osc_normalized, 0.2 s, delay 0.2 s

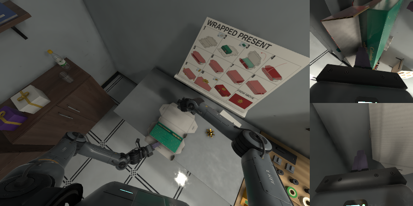R 597 -125 73, 48 -3 -88, -83 33 -46, 0. L 239 -2 14, 54 -63 -56, 36 -43 83, 0. Base. Camera 216 14 890, 37 9 -92, 24 -97 0

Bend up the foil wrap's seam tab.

[0.002, -0.001, -0.018, 0.000, 0.000, 0.000, 0.99, 0.000, 0.000, 0.000, 0.000, 0.000, 0.000, 1.00, 0.000, 0.000, 0.000]
